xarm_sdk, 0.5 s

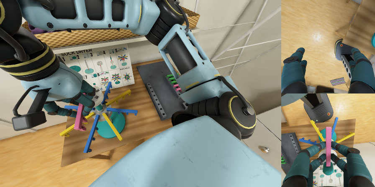R 306 10 340, 2 1 -100, 43 90 2, 6, tips 18 -10 130, 19 12 130, -19 11 131, -19 -11 130. L 354 379 236, 0 0 -100, 0 -100 0, 112, tips 19 66 131, 19 -66 131, -19 -66 131, -19 66 131. Base. Head -38 54. Camera 110 -43 571, 46 -36 -81, -62 -79 0
right.set_servo_cartesian([306.1, 10.0, 339.6, 179.1, 0.9, 154.3])
right.set_gripper_position(45)
right.move_thumb(18.4, -10.2, 130.5)
right.move_index(18.6, 12.0, 130.3)
right.move_middle(-18.6, 11.3, 130.8)
right.move_ring(-18.6, -10.7, 130.5)
left.set_servo_cartesian([353.6, 378.9, 236.2, 179.9, 0.1, 0.1])
left.set_gripper_position(850)
left.move_thumb(18.6, 66.1, 131.0)
left.move_index(18.6, -66.1, 131.0)
left.move_middle(-18.6, -66.1, 131.0)
left.move_ring(-18.6, 66.1, 131.0)
base.move(0.0, 0.0, 0.0)
head.move(-38.0, 54.0)

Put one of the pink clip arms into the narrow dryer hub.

right.set_servo_cartesian([307.0, 10.8, 332.6, 179.3, 1.8, 152.3])
right.set_gripper_position(0)
right.move_thumb(18.4, 4.1, 124.2)
right.move_index(18.6, -12.5, 116.7)
right.move_middle(-18.6, -13.7, 116.8)
right.move_ring(-18.6, 13.3, 117.5)
left.set_servo_cartesian([353.6, 378.8, 236.2, 179.9, 0.1, 0.1])
base.move(0.0, 0.1, 0.0)
